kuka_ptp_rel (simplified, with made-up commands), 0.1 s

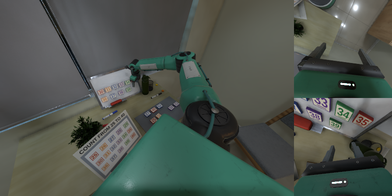R joints 87 63 -105 74 -95 63 -3, 667 -563 924, 20 -9 -98, 29 -95 15, 57. L joints 154 65 -134 93 114 -105 21, 504 497 1304, 0 0 -100, 0 100 0, 110. Torso joints 690. Base. Head -50 45. Camera 107 -62 1484, 45 -54 -71, -77 -64 0

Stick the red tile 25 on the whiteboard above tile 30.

R: PTP_REL {A1 -0.12, A2 1.41, A3 -0.26, A4 3.27, A5 -0.17, A6 1.38, A7 -7.92}
